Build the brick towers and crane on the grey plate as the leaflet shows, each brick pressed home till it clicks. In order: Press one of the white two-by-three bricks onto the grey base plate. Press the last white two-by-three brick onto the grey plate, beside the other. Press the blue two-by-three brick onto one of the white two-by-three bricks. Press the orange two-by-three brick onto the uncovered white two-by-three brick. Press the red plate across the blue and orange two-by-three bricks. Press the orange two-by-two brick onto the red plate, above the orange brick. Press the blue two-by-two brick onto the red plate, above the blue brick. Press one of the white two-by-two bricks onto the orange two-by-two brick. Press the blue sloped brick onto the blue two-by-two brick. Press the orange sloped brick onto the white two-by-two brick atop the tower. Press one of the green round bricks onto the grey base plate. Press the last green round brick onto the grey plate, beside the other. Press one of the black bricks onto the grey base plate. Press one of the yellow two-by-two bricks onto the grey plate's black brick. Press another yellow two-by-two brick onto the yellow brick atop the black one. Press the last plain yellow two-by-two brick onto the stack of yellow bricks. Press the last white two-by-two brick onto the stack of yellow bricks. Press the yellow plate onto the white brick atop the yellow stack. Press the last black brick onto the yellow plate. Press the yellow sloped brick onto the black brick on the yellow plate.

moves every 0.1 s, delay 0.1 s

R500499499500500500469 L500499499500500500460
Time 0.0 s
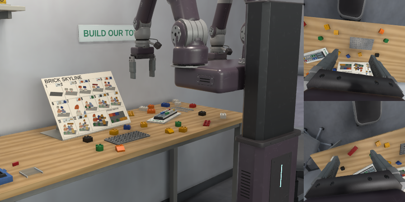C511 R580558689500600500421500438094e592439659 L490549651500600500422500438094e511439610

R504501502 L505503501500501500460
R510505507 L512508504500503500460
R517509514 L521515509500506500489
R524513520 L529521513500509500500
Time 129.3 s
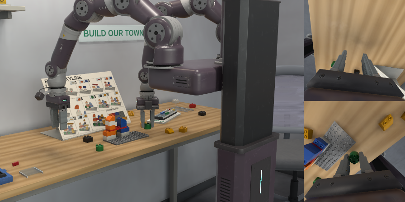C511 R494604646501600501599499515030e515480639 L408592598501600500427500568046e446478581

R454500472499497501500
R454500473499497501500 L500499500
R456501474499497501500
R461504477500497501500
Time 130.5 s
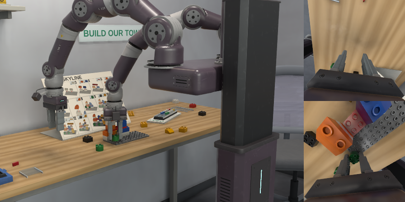C511 R461611628500600500598500522030e503498622 L406592596500600500427500568046e445479579

hold
hold
R502499501 L503498501
hold
hold
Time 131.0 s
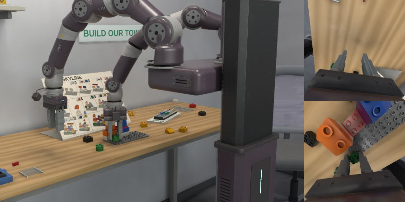C511 R461611628500600500598500522030e503498622 L407592596500600500427500568046e445479579

hold
R504500504500495500500
R506501507500492500500
R504501505500494500500
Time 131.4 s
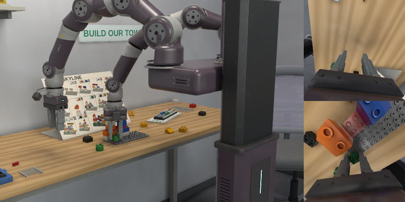C511 R462611628500600500597500525030e503498622 L407592596500600500427500568046e445479579

R502501501
R502502499
R501502499
R501502499
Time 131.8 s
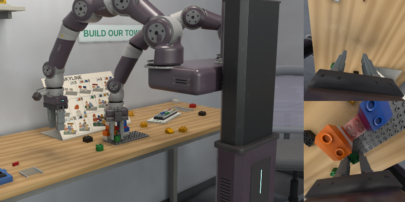C511 R463612630501600500595499530030e503498623 L407592596500600500427500568046e445479579

R501502498
R501503499
R501504500
R501505501
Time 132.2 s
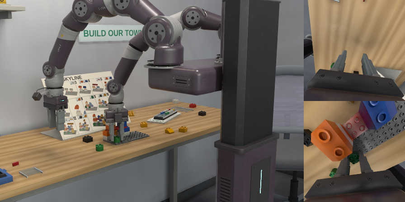C511 R463613629501600500595499530030e503499623 L407592596500600500427500568046e445479579

R501507501
R501507501
R502507500
R502504500
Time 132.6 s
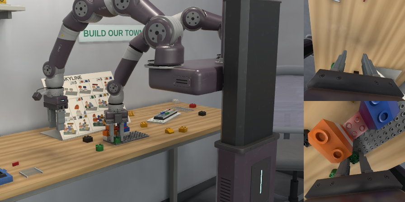C511 R463614629500600500595499530030e503501623 L407592596500600500427500568046e445479579

R502501500
R502500500
hold
hold
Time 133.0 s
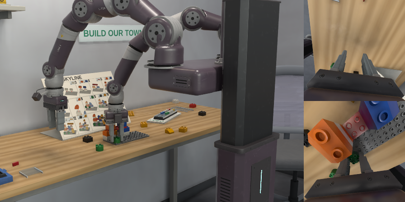C511 R463614629500600500595500530030e503500623 L407593596500600500427500568046e445479579

R502500500500500500516
hold
hold
hold
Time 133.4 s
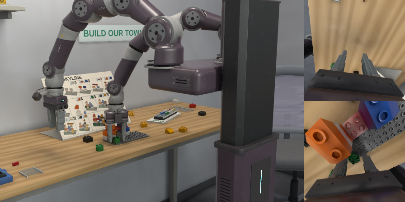C511 R463614629501600500595499530046e503500623 L407592596500600500427500568046e445479579

R501495500
R501488500
R500480498500499500500
R497474494500497500500
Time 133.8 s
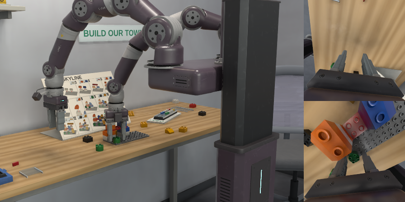C511 R463612629500600500595500530046e503498623 L407592596500600500427500568046e445479579

R491477484500494500500
R484486472500489500500
R479495466500486500500
R479500466500486500500
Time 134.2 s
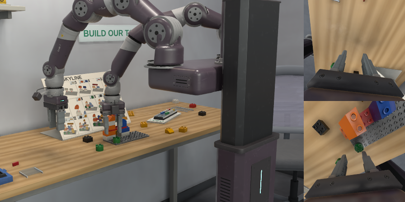C511 R458603622500600501592500539046e503492618 L407592596500600500427500568046e445479579

R481502470499488501500
R485502475499490501500
R490502481499493500500
R493501487500495500500
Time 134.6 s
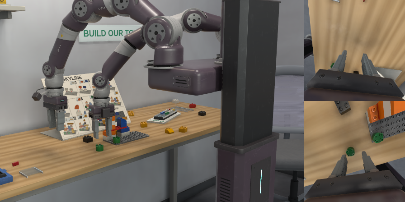C511 R449604609500600500583500555046e501500610 L407592596500600500427500568046e445479579

R496501491500497501500
hold
hold
hold
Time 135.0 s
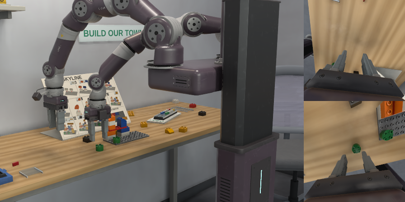C511 R446605605500600500580500560046e501504608 L407592596500600500427500568046e445479579

R501503505
R502509509
R502514508
R502515505
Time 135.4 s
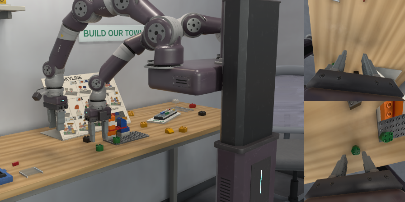C511 R447607607500600500580500559046e501506609 L407592596500600500427500568046e445479579

R502514503
R502512501
R502510500
R501506500
